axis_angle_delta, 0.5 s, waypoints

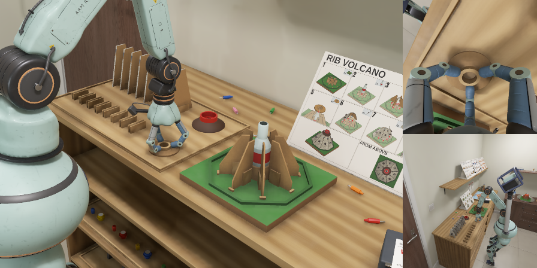R 359 -18 814, 0 0 -100, 98 21 0, 37, tips 0 -27 133, 23 13 133, -23 13 133. Base. Camera -461 -985 1567, 62 62 -49, 71 -70 3

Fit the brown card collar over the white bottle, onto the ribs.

position: 0.6 -2.1 5.7; rotation: -0.45 -0.89 0.10 0.7; gripper: 1.9; thumb: 0.0 0.4 -0.2; index: -0.7 -0.4 -0.3; middle: 0.6 -0.4 -0.2
base: 0.0 0.0 0.0
